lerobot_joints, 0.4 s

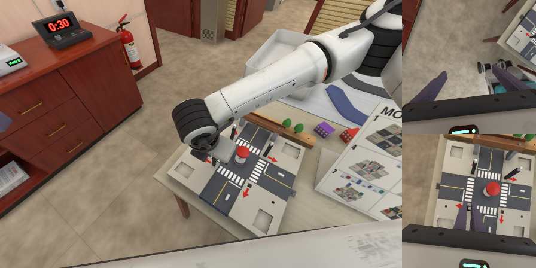R joints 98 15 -111 116 -104 87 -36, 397 -87 900, 28 -25 -93, -66 -75 1, 11. L joints -8 123 32 113 129 -95 36, 340 334 1163, 0 0 -100, 0 -100 0, 128. Torso joints 384. Base. Camera 144 -9 1345, 60 -8 -80, -13 -99 0
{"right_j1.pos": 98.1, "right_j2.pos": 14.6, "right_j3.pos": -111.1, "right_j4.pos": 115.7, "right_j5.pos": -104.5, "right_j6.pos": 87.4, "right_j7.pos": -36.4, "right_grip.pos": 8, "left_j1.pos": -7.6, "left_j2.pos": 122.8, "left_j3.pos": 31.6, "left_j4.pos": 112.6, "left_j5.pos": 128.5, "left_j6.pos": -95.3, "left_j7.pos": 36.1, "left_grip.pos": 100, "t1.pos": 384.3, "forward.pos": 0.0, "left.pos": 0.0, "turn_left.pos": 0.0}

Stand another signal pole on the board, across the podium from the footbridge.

{"right_j1.pos": 97.8, "right_j2.pos": 15.0, "right_j3.pos": -111.3, "right_j4.pos": 116.1, "right_j5.pos": -105.1, "right_j6.pos": 86.9, "right_j7.pos": -36.1, "right_grip.pos": 0, "left_j1.pos": -7.6, "left_j2.pos": 122.8, "left_j3.pos": 31.6, "left_j4.pos": 112.6, "left_j5.pos": 128.5, "left_j6.pos": -95.3, "left_j7.pos": 36.1, "left_grip.pos": 100, "t1.pos": 384.4, "forward.pos": -0.1, "left.pos": 0.0, "turn_left.pos": 0.0}
